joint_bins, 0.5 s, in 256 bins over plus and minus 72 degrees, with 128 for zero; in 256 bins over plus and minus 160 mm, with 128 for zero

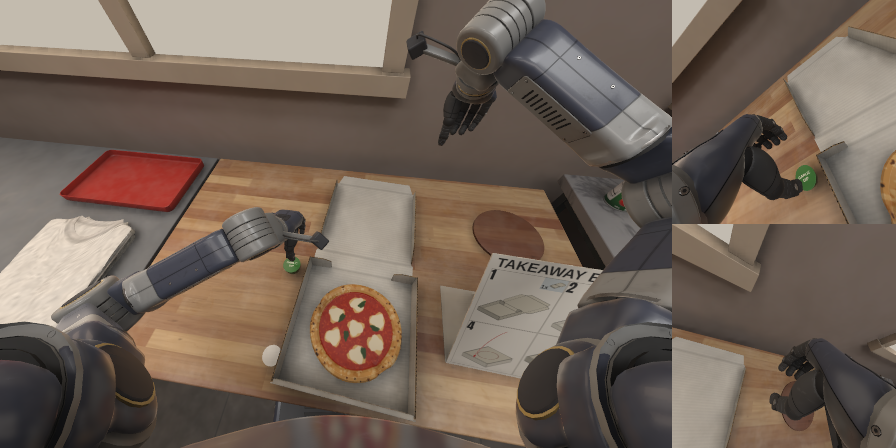R joints 41 97 -69 88 59 -101 69, 574 -241 344, 0 0 -100, 86 -51 0, 36, tips 15 22 124, 21 72 126, 4 72 125, -13 73 121, -28 75 109. L joints 48 52 -90 123 24 -89 55, 423 101 131, 0 1 -100, -99 14 0, 64, tips 15 -7 125, 21 -87 125, 4 -86 125, -12 -87 122, -27 -89 109. Torso joints 596. Base. Head 0 54. Camera 111 -1 647, 58 0 -81, 0 -100 0

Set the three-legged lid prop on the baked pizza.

127 128 127 126 128 129 127 95 128 128 128 128 128 128 128 128 128 128 128 128 128 128 128 128 128 128 127 128 129 128 171 128 128 128 128 128 128 128 128 128 128 128 128 128 128 128 128 19 148 128 128 128
